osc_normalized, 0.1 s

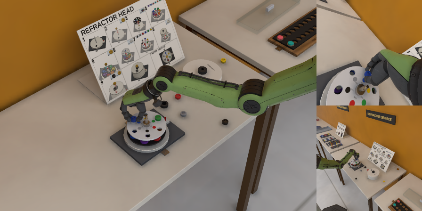R 710 -124 82, 0 1 -100, 100 6 0, 15, tips 15 31 124, 23 61 126, 6 62 125, -10 43 56. Base. Camera 255 951 1286, 23 -68 -70, -94 -33 1

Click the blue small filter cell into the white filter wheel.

[-0.001, -0.005, 0.000, 0.000, 0.000, 0.000, 1.00, 0.000, 0.000, 0.000, 0.000, 0.000, 0.000, 0.000, 0.000, 0.000, 0.000, 0.000, 0.000, 0.000, 0.000, 0.000]
